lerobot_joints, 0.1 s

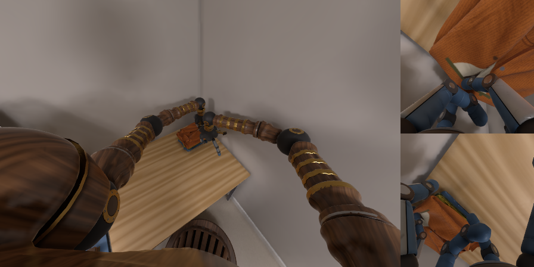R joints 3 71 -101 72 65 -69 -66, 708 160 136, 17 5 -99, -78 62 -10, 77, tips 0 -84 179, 140 0 161, 0 12 179, 26 0 113. L joints 27 61 -82 49 66 -68 -16, 873 240 86, 12 -9 -99, -78 61 -15, 0, tips 0 -3 170, -26 0 114, -1 -19 186, -139 0 161. Torso joints 494. Base. Head 18 50. Camera 113 26 954, 61 20 -77, 31 -95 0
{"right_j1.pos": 2.8, "right_j2.pos": 71.1, "right_j3.pos": -100.8, "right_j4.pos": 72.1, "right_j5.pos": 65.5, "right_j6.pos": -69.3, "right_j7.pos": -66.1, "right_grip.pos": 39, "right_thumb_x.pos": 0.0, "right_thumb_y.pos": -84.3, "right_thumb_z.pos": 179.1, "right_index_x.pos": 140.2, "right_index_y.pos": 0.0, "right_index_z.pos": 160.8, "right_middle_x.pos": 0.0, "right_middle_y.pos": 11.9, "right_middle_z.pos": 178.6, "right_ring_x.pos": 25.8, "right_ring_y.pos": 0.0, "right_ring_z.pos": 113.3, "left_j1.pos": 27.1, "left_j2.pos": 61.5, "left_j3.pos": -82.4, "left_j4.pos": 48.8, "left_j5.pos": 65.5, "left_j6.pos": -68.0, "left_j7.pos": -15.8, "left_grip.pos": 0, "left_thumb_x.pos": 0.0, "left_thumb_y.pos": -3.1, "left_thumb_z.pos": 169.8, "left_index_x.pos": -26.2, "left_index_y.pos": 0.0, "left_index_z.pos": 113.9, "left_middle_x.pos": -0.5, "left_middle_y.pos": -19.1, "left_middle_z.pos": 185.9, "left_ring_x.pos": -139.1, "left_ring_y.pos": 0.1, "left_ring_z.pos": 161.0, "t1.pos": 493.9, "forward.pos": 0.0, "left.pos": 0.0, "turn_left.pos": 0.0, "pan.pos": 18.0, "tilt.pos": 50.0}

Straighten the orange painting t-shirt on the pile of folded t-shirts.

{"right_j1.pos": 2.8, "right_j2.pos": 71.1, "right_j3.pos": -100.8, "right_j4.pos": 72.1, "right_j5.pos": 65.5, "right_j6.pos": -69.3, "right_j7.pos": -66.1, "right_grip.pos": 39, "right_thumb_x.pos": 0.0, "right_thumb_y.pos": -84.5, "right_thumb_z.pos": 179.0, "right_index_x.pos": 139.9, "right_index_y.pos": 0.0, "right_index_z.pos": 160.9, "right_middle_x.pos": 0.1, "right_middle_y.pos": 12.2, "right_middle_z.pos": 178.8, "right_ring_x.pos": 25.8, "right_ring_y.pos": 0.0, "right_ring_z.pos": 114.1, "left_j1.pos": 27.3, "left_j2.pos": 61.3, "left_j3.pos": -82.3, "left_j4.pos": 48.9, "left_j5.pos": 65.4, "left_j6.pos": -67.7, "left_j7.pos": -15.8, "left_grip.pos": 0, "left_thumb_x.pos": 0.0, "left_thumb_y.pos": -3.9, "left_thumb_z.pos": 169.2, "left_index_x.pos": -26.2, "left_index_y.pos": 0.0, "left_index_z.pos": 113.6, "left_middle_x.pos": -0.6, "left_middle_y.pos": -16.2, "left_middle_z.pos": 184.9, "left_ring_x.pos": -140.4, "left_ring_y.pos": 0.8, "left_ring_z.pos": 160.4, "t1.pos": 493.9, "forward.pos": 0.0, "left.pos": 0.0, "turn_left.pos": 0.0, "pan.pos": 18.0, "tilt.pos": 50.1}
